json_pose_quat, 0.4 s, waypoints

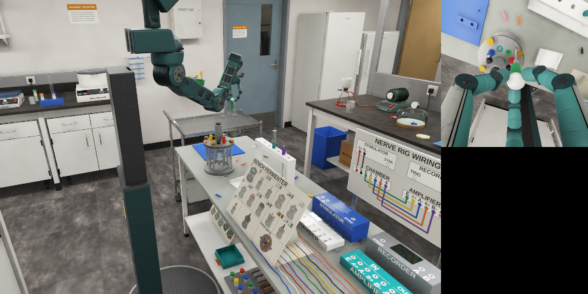R 513 324 447, 5 4 -100, -14 -99 -5, 19, tips 0 -16 152, 17 10 152, -16 9 152. Base. Camera -226 -1268 875, 35 85 -38, 92 -39 -2
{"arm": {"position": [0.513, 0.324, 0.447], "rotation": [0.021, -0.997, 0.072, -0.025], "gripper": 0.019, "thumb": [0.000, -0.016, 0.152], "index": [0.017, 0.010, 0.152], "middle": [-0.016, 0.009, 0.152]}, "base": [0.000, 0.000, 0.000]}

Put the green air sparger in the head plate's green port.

{"arm": {"position": [0.478, 0.340, 0.429], "rotation": [0.021, -0.998, 0.054, -0.026], "gripper": 0.004, "thumb": [0.000, 0.003, 0.142], "index": [-0.010, -0.004, 0.135], "middle": [0.011, -0.004, 0.134]}}
